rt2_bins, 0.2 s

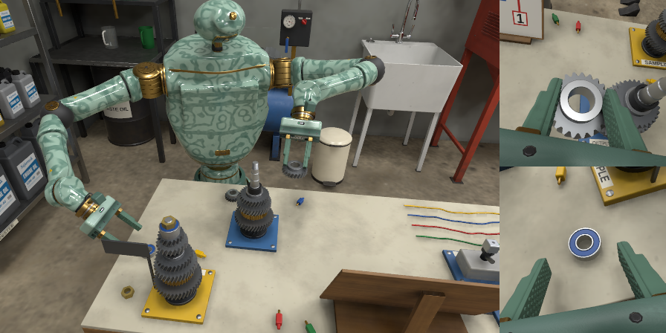R 567 -310 836, 28 71 -65, 93 -37 0, 69. L 558 156 1027, 70 -31 -65, -41 -91 -1, 43. Base. Camera 1275 -118 1534, -81 16 -57, 19 98 1

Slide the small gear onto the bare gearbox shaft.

0 128 128 128 128 128 128 94 126 105 154 129 128 115 180 128 128 128
